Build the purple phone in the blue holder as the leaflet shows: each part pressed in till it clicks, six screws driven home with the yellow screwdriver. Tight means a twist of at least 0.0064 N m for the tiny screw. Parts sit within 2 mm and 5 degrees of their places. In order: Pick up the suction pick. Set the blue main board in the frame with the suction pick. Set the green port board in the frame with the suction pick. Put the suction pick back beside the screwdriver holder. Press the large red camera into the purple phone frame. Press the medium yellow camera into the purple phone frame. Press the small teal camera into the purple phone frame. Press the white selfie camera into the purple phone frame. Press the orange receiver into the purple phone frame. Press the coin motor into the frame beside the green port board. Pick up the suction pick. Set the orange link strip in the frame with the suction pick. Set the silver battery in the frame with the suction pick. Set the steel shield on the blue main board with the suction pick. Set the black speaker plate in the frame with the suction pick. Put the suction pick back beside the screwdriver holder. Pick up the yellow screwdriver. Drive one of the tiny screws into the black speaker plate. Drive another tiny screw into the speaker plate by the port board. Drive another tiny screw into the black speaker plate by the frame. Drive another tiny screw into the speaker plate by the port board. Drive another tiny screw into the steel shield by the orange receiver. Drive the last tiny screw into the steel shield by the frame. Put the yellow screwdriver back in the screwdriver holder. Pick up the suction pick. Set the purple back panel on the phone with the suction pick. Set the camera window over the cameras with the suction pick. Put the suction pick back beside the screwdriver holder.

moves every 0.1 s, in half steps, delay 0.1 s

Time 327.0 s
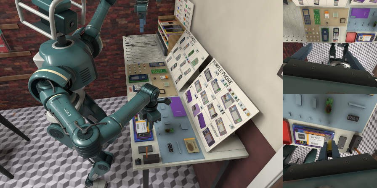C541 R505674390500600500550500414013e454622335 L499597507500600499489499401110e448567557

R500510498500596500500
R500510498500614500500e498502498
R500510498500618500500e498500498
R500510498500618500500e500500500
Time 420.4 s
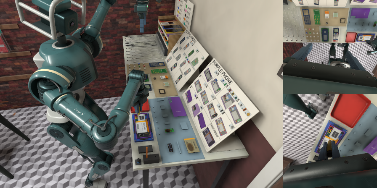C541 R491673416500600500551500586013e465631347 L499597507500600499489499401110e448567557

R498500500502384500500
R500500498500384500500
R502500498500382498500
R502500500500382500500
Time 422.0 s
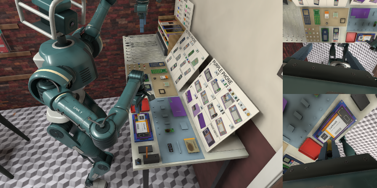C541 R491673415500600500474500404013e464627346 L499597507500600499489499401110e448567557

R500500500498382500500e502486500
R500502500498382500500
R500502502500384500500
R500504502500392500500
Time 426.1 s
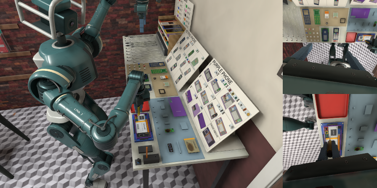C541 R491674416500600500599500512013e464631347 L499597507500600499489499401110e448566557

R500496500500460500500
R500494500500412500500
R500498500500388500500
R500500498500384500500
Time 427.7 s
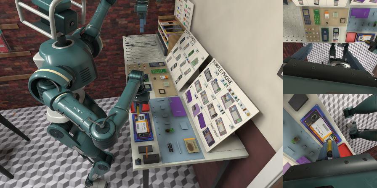C541 R491673415500600500400500508013e464627346 L499597507500600499489499401110e448566557

R502500500500382500500
R500500500500384500500
R500500500500384500500e502488502
R500500500500386500500
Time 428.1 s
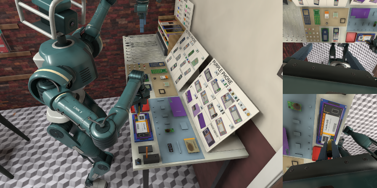C541 R491673415500600500428500430013e465626346 L499597507500600499489499401110e448567557

R502500500500384500500
R500500502500384500500
R500500502500384500500
R500502500500384500500
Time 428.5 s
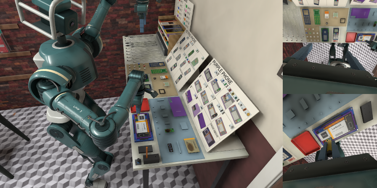C541 R491673416500600500505500400013e465625346 L499597507500600499489499401110e448567557

R500502500500384500500
R500502500500392500500
R500504500500430500500
R500506500500474500500
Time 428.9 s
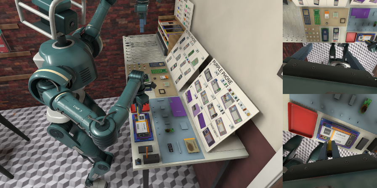C541 R491673416500600500575500434013e465625346 L499597507500600499489499401110e448567557

R500506500
R500508500
hold
hold
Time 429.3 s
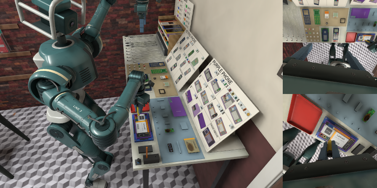C541 R491674416500600500578500438013e465625346 L499597507500600499489499401110e448567557

hold
hold
hold
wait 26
R500508500500548500500
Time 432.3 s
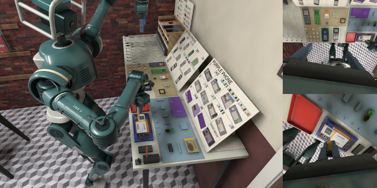C541 R491674416500600500578500438013e465625346 L499597507500600499489499401110e448567557

R500508500500596500500
R500508500500616500500
R500508498500616500500e497502496
R500508498500618500500
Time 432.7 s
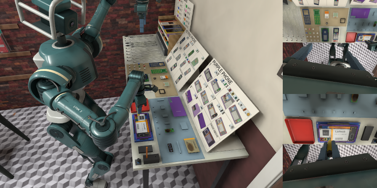C541 R491674416500600500525500403013e465626346 L499597507500600499489499401110e448567557

R500508498500618500500
R500508500500620500500
R500508500500620500500
R500508498500618500500
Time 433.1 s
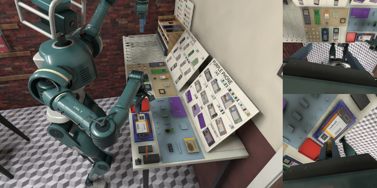C541 R491674415500600499444499417013e465626346 L499597507500600499489499401110e448566557

R500508498502620500500
R500508498502620500500
R500508500500620500500
R500508500500618500500
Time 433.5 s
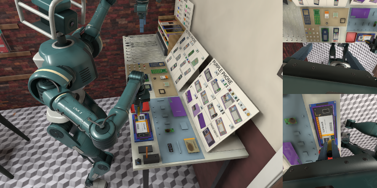C541 R491674415500600500400500499013e464628346 L499597507500600499489499401110e448566557

R500508500500618500500e500502502
R500508500500620500500
R500508500500620500500
R500508500500618500500
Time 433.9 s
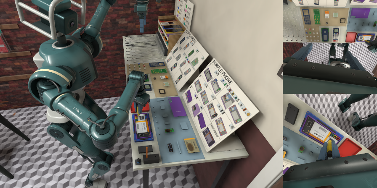C541 R491674415500600500433500575013e464629346 L499597507500600499489499401110e448567557

R500508500500620500500
R500508500500618500500
R500508500500618500500
R500508500500620500500
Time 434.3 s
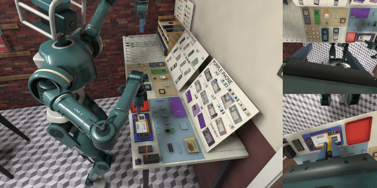C541 R491674416500600501512499599013e464631346 L499597507500600499489499401110e448567557

R500508500500620500500
R500508500500618502500
R500508500500616502500
R500508500500618502500
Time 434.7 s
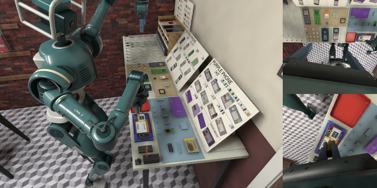C541 R491674416500600501577500564013e464632347 L499597507500600499489499401110e448567557

R500508502498610500500e500508502
R500502502498572500500e502500502
R500498500500522500500
R500496500502458502500
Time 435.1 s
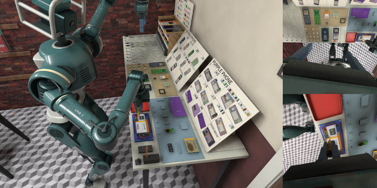C541 R491674416500600499600500507013e464633348 L499597507500600499489499401110e448566557

R500494500500412500500
R500498500500390500500
R498500500500384500500
R500500500500384500500
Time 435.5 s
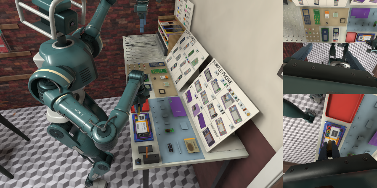C541 R491673416500600500576500565013e464632347 L499597507500600499489499401110e448567557

R500500500500384500500
R500500498500382500500
R500500498500384500500
R500500498500382500500
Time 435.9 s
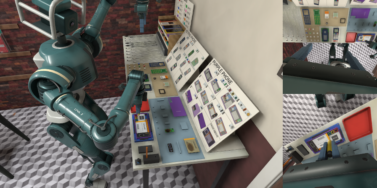C541 R491673415500600500489500599013e464630347 L499597507500600499489499401110e448566557

R500500500500386500500
R500500500502386500500
R500500500502382500500
R502500498500382500500
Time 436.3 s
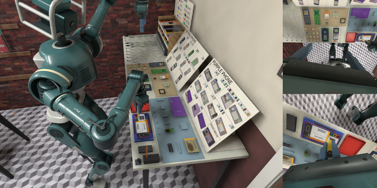C541 R491673415500600501418499558013e464629346 L499597507500600499489499401110e448567557

R502500500500384500500
R500500500500382500500
R500500500500384500500
R500500500500386500500
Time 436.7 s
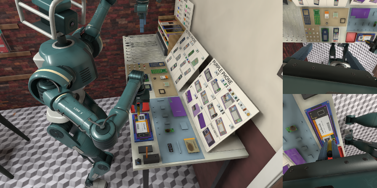C541 R491673415500600500401500487013e464628346 L499597507500600499489499401110e448567557

R502500500500384500500
R500500500500384500500
R500500500500384500500
R500500502500384500500
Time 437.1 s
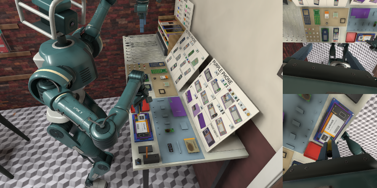C541 R491673415500600500454500411013e464627346 L499597507500600499489499401110e448567557

R502500502500384500500e502488500
R500500502500384500500
R500502500500382500500
R500502500500384500500
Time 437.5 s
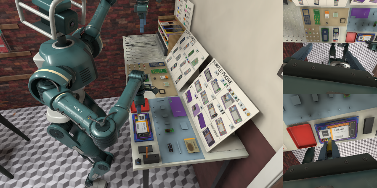C541 R491673416500600500527500404013e465626346 L499597507500600499489499401110e448567557

R500502500500392500500
R500504500500432500500
R500504500500474500500
R500506500
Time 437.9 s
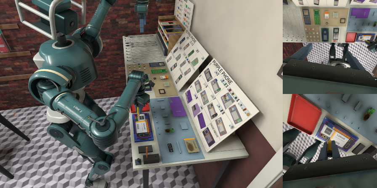C541 R491674416500600500578500437013e465625346 L499597507500600499489499401110e448567557

R500508500
hold
hold
hold
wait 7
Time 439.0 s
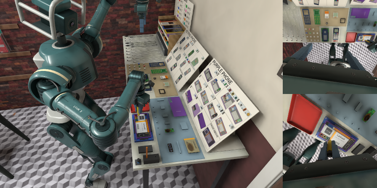C541 R491674416500600500578500438013e465626346 L499597507500600499489499401110e448567557

hold
hold
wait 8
R500508500
hold
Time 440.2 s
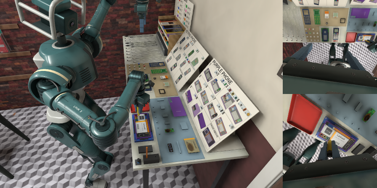C541 R491674416500600500578500438013e465626346 L499597507500600499489499401110e448567557

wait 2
R500508500500548500500
R500508498500596500500
R500508498500616500500
R500508498500618500500
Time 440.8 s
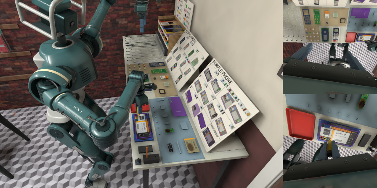C541 R491674416500600500545500411013e465626346 L499597507500600499489499401110e448567557

R500510498500618500500
R500508498500618500500
R500508498500618500500
R500508500500618500500e500504502
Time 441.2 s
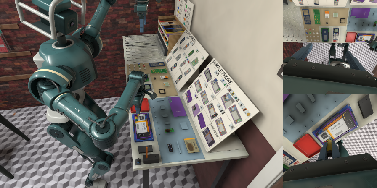C541 R491674415500600500453500412013e464628346 L499597507500600499489499401110e448567557

R500508500500620500500e500504502
R500508500500618500500e498508498
R498508498500620500500e498508500
R498510500500620500500
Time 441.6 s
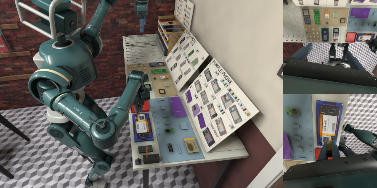C541 R491674415500600500405500467013e464628346 L499597507500600499489499401110e448567557

R498510500500618500500
R498508500500618500500
R498508500502620500500
R500508500502620500500
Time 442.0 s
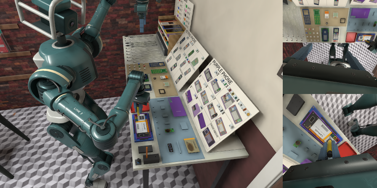C541 R491674415500600500413500550013e464630347 L499597507500600499489499401110e448566557

R500508500500618502500
R500508500500618502500
R498510500500618500500
R498510502500620500500
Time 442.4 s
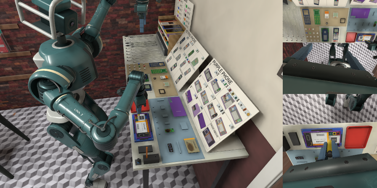C541 R491674415500600500491500600013e464632347 L499597507500600499489499401110e448566557

R500508502500620500500
R500508502500618502500
R500508500500618500500e499490494
R500508500500618500500e501478494
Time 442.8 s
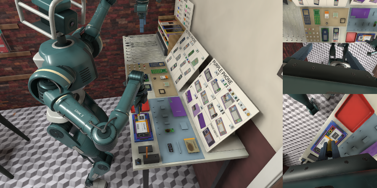C541 R491674416500600500570500572013e464633347 L499597507500600499489499401110e448566557

R500510500500618500500
R500508500500610500500
R500502500500572500500
R500498500500520502500
